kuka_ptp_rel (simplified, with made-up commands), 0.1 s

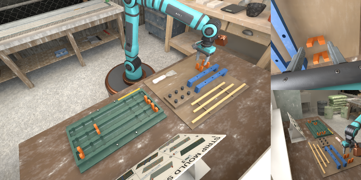R joints -1 3 105 0 72 -66, 673 11 87, 0 0 -100, -92 40 0, 57. Base. Camera 822 -851 695, -45 50 -74, 80 59 -9

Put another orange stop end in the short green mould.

PTP_REL {A1 -0.06, A2 0.31, A3 0.71, A4 -0.11, A5 -0.93, A6 0.58}
GRIP(61.8)
